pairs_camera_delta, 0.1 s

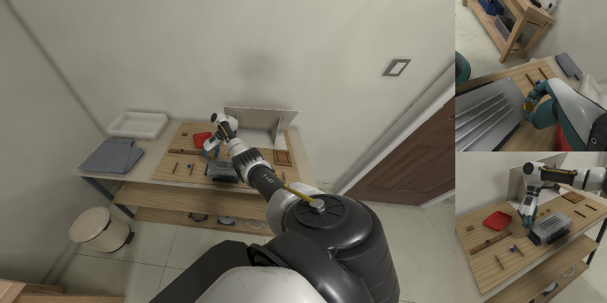R -87 33 860, 0 70 72, -94 24 -24, 15, tips 15 33 124, 24 63 125, 5 62 124, -10 43 56, -22 42 51. Base. Head -39 45. Camera 719, 0 -70 -72

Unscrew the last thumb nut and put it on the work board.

position x=+0 y=-1 z=+0 rotation rx=-0.1 ry=+2.1 rz=+2.2 grip=-14 thumb thumb_x=+0 thumb_y=+1 thumb_z=+0 index index_x=+0 index_y=-1 index_z=+0 middle middle_x=+0 middle_y=-1 middle_z=+0 ring ring_x=+0 ring_y=+0 ring_z=+0 little little_x=+0 little_y=+0 little_z=+0 | base forward=+0 left=+0 turn_left=+0.0
